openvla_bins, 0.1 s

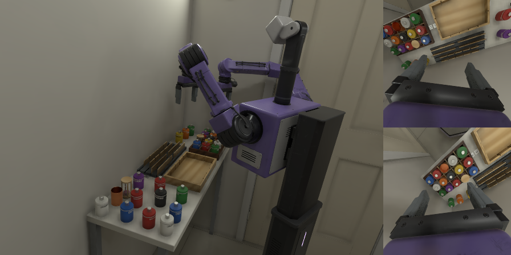R 171 -138 1510, -9 93 35, -74 17 -65, 94. L -28 -138 1331, -9 93 36, -74 17 -65, 94. Base. Camera 677, 9 -93 -36

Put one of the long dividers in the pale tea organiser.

128 128 128 128 128 128 255 128 128 128 128 128 128 255 128 128 139
